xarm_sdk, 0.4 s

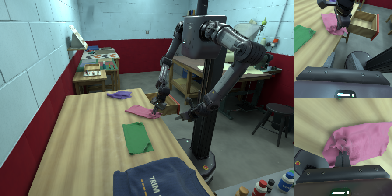R 381 47 817, 29 -20 -94, 64 -69 35, 2. L 263 257 888, 27 -74 -62, -94 -35 0, 50. Base. Camera 689 1115 1463, -21 -88 -42, -97 23 0
right.set_servo_cartesian([380.9, 47.2, 817.4, 159.7, -4.1, 44.1])
right.set_gripper_position(17)
left.set_servo_cartesian([262.8, 256.9, 887.7, 179.6, -51.8, -69.3])
left.set_gripper_position(386)
base.move(0.0, 0.0, 0.0)

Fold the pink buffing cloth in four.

right.set_servo_cartesian([377.9, 46.5, 823.7, 157.8, -3.4, 47.3])
right.set_gripper_position(0)
left.set_servo_cartesian([262.6, 256.9, 887.6, 179.6, -51.8, -69.3])
base.move(0.1, -0.1, 0.0)
